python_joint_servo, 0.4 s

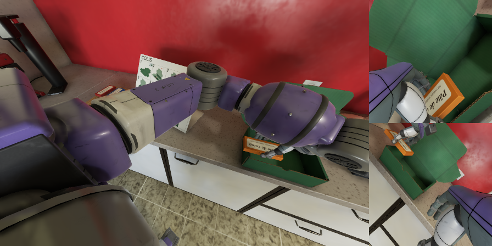R joints 57 98 -51 129 77 -35 2, 401 -316 1042, 17 -9 -98, 80 59 9, 50, tips 15 14 125, 21 79 126, 4 79 125, -13 80 121. L joints 102 8 -93 94 52 -114 96, 475 7 1018, -12 32 -94, -93 -37 0, 53, tips 15 -13 124, 20 -81 125, 4 -81 125, -12 -76 122. Torso joints 491. Base. Head 42 46. Camera 113 52 1385, 52 46 -72, 67 -74 0
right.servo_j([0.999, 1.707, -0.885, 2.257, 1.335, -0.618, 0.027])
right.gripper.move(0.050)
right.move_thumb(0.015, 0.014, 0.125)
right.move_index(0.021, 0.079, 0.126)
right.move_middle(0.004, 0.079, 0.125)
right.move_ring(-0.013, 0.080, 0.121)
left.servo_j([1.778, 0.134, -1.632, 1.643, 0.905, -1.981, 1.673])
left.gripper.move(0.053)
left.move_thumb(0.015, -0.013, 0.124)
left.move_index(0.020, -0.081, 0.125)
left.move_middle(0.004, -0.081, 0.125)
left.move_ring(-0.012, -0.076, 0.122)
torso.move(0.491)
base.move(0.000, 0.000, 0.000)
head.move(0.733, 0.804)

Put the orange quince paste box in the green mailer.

right.servo_j([0.999, 1.705, -0.884, 2.259, 1.331, -0.621, 0.032])
left.servo_j([1.778, 0.136, -1.630, 1.647, 0.905, -1.982, 1.674])
left.gripper.move(0.038)
left.move_thumb(0.015, -0.032, 0.122)
left.move_index(0.020, -0.073, 0.125)
left.move_middle(0.004, -0.073, 0.124)
left.move_ring(-0.012, -0.074, 0.122)
base.move(0.013, -0.032, 0.000)
